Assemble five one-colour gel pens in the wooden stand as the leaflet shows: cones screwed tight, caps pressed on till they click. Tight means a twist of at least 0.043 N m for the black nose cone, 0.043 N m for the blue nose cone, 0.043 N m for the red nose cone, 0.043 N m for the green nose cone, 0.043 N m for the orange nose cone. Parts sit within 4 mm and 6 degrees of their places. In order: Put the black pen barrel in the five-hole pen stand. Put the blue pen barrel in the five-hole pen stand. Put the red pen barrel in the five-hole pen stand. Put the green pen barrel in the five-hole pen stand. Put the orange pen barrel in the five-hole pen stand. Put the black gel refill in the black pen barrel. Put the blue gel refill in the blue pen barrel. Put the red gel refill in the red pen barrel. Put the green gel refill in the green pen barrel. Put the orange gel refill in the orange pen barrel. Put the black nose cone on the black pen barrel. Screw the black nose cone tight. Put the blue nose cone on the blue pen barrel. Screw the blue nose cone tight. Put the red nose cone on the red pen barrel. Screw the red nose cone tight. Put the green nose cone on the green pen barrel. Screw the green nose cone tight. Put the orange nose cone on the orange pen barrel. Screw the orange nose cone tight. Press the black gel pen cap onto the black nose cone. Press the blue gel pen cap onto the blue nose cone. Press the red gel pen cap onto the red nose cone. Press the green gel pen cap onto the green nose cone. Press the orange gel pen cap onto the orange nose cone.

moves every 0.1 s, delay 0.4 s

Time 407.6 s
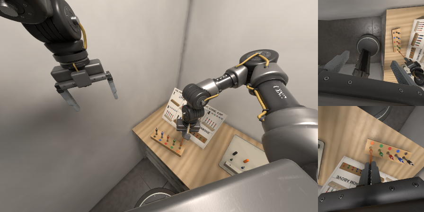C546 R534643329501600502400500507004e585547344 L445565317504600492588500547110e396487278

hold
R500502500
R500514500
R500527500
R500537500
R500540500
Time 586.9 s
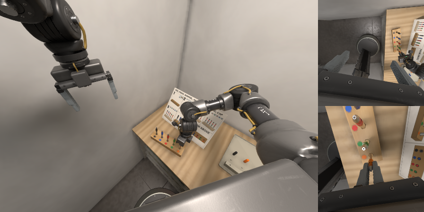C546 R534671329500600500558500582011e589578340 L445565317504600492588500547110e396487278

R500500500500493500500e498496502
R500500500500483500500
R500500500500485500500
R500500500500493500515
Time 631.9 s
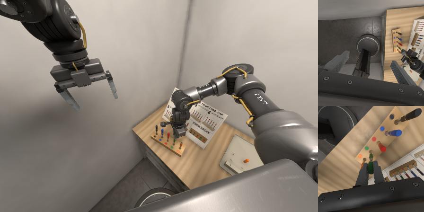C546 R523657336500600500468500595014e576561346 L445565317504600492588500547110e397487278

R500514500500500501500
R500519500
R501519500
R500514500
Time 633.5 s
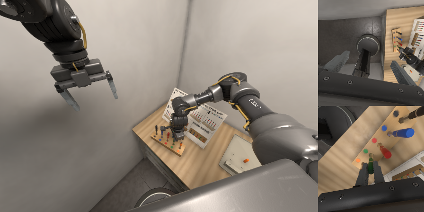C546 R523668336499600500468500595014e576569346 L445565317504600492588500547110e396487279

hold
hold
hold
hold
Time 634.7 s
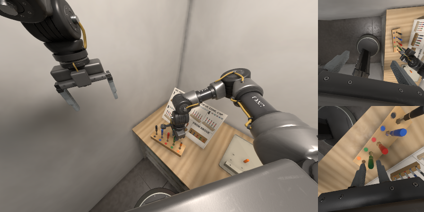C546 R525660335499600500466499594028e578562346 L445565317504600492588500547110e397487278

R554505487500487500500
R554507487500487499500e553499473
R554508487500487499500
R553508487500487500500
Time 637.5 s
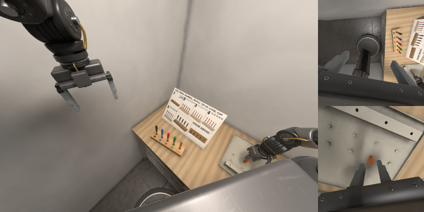C546 R642683309500600500402500520032e650559278 L445565317504600492588500547110e396487278

R499522500e493513515
R500516500e495513511
R500510499e497509506
R500503500500500500500
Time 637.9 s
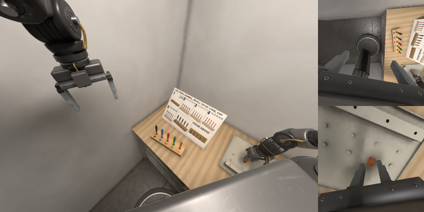C546 R642688309500600500402500520032e649561281 L445565317504600492588500547110e396487278

hold
hold
R500500500500500500468
hold
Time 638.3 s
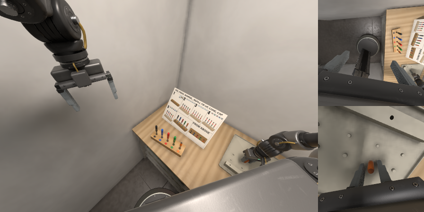C546 R642694309500600500402500520032e647566286 L445565317504600492588500547110e396487278

hold
hold
hold
hold
hold
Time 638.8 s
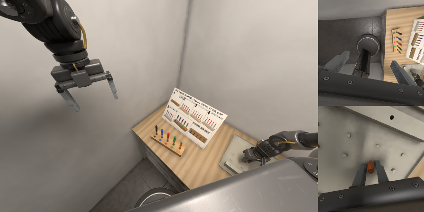C546 R642693309500600500402500520018e647566286 L445565317504600492588500547110e396487278

hold
R500493500
R500486500
R500482500
R498482500
R488476502
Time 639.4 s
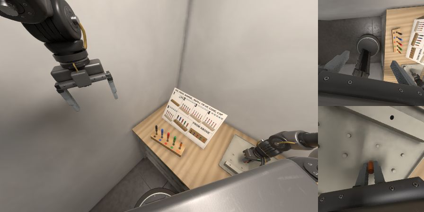C546 R642693309500600500402500520014e647565285 L445565317504600492588500547110e396487278

R477472504
R463472507
R453475509
R448479511
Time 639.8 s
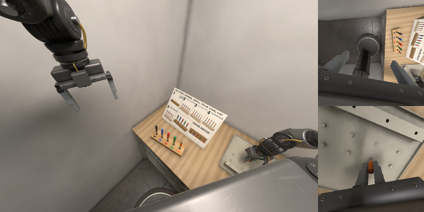C546 R640685309500600500402500520014e649560280 L445565317504600492588500547110e396487278

R447482511
R446484510
R446485510
R446485510
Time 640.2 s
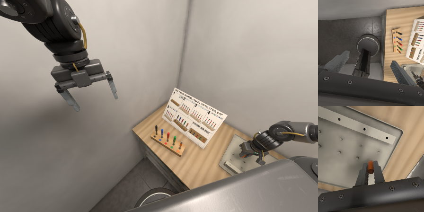C546 R626675312500600500402500520014e650559278 L445565317504600492588500547110e396487278

R446485510
R445486510e474509547
R445487511e468507551
R446487510e463504552
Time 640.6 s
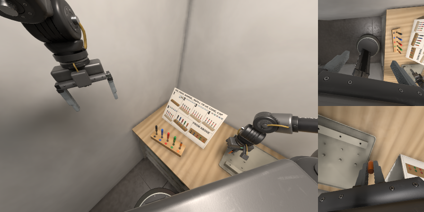C546 R601668317500600500402500520014e645563291 L445565317504600492588500547110e396487278

R446487509e458505550
R446487509e453504548
R445488509e448497548
R444488510e441490547
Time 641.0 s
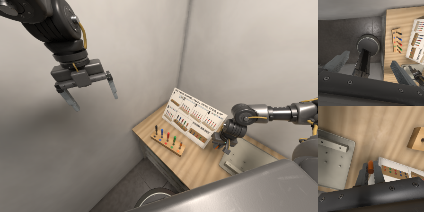C546 R579662321500600500402500520014e633565311 L445565317504600492588500547110e396487278

R445489510e438482543
R445491510e438484536
R448495509
R460503506
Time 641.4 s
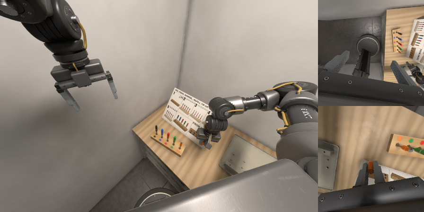C546 R560658324500600500402500520014e618566326 L445565317504600492588500547110e396487278

R474510504
R488509502
hold
hold
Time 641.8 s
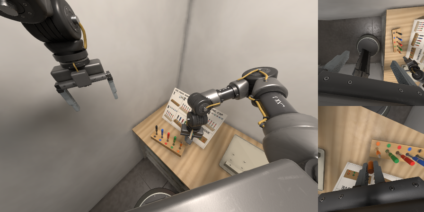C546 R539655328500600500402500520014e594561341 L445565317504600492588500547110e397487278

hold
hold
R500507500
R500514500
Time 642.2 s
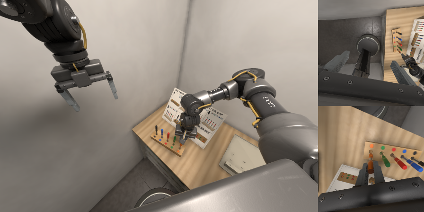C546 R534658329500600500402500520014e587563343 L445565317504600492588500547110e396487278

R500519500
R500519500
R500515500
R500510500500500500500
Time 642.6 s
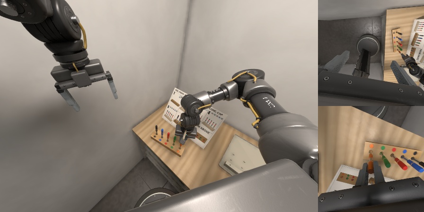C546 R534660329500600500402500520014e587565343 L445565317504600492588500547110e396487278

R500507500
R500506500
R500506500
R501506500
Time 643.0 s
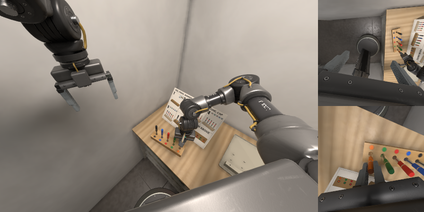C546 R534667329500600500402500520014e586570342 L445565317504600492588500547110e396487278

R501506499
hold
hold
hold
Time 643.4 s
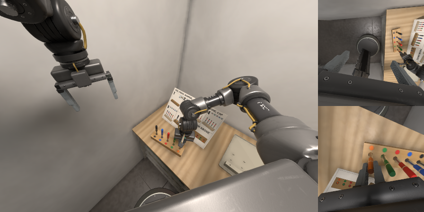C546 R534668329500600500402500520014e586571343 L445565317504600492588500547110e396487278

R501503500
R501500500499500500514
hold
R500500500
hold
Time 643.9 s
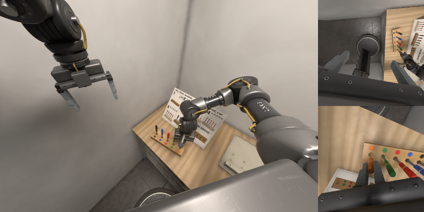C546 R534668329500600500402500520014e586571343 L445565317504600492588500547110e396487278

hold
hold
hold
hold
R500487500
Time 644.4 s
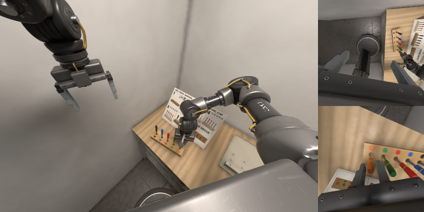C546 R534668329500600499402500520028e586571342 L445565317504600492588500547110e396487278

R500472501500500500505e500478503
R500462503e503468504
R501460505500500500524e503467502
R502458509e502457501 Le500500499
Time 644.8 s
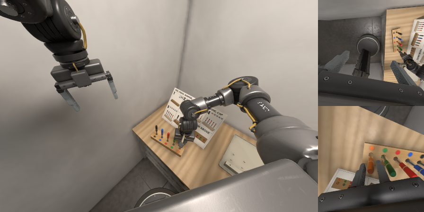C546 R534668329500600499402500520028e586571342 L445565317504600492588500547110e396487278

R502456512500500500513e503455499
R503455514e506458496
R503458514e508465494
R502465512e505467494
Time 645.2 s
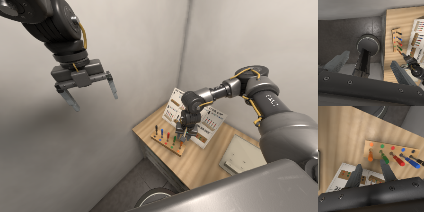C546 R534651331500600500402500520052e588556344 L445565317504600492588500547110e396487278

R502475508e501472495
R501486504e499482497
hold
hold
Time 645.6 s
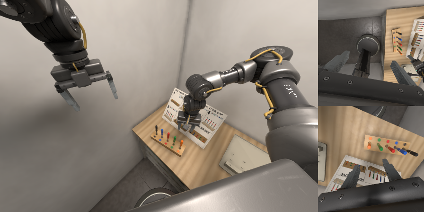C546 R535635336500600500402500520060e590543342 L445565317504600492588500547110e396487278

hold
hold
R500500500501500500500
hold
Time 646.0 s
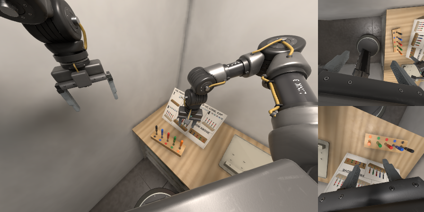C546 R536630338500600499402500520060e591536341 L445565317504600492588500547110e396487278

hold
hold
hold
hold
hold
